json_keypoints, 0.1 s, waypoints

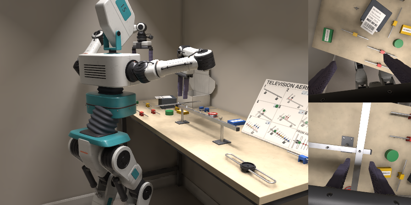R 338 -291 151, 4 8 -100, 48 87 9, 52. L 433 88 300, 0 0 -100, 0 -100 0, 128. Base. Camera -1028 -1129 452, 78 60 -21, 61 -79 -1
{"right": {"points": [332.6, -299.5, 270.8, 320.8, -321.8, 148.1, 355.1, -259.3, 154.3]}, "left": {"points": [432.6, 88.2, 420.2, 432.8, 14.0, 300.2, 432.6, 162.0, 300.1]}, "base": [0.0, 0.0, 0.000]}

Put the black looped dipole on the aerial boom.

{"right": {"points": [332.4, -299.4, 270.9, 320.5, -322.0, 148.4, 354.7, -259.4, 154.4]}, "left": {"points": [433.4, 86.4, 420.3, 433.6, 12.3, 300.4, 433.4, 160.3, 300.2]}, "base": [-73.8, 5.6, -0.165]}
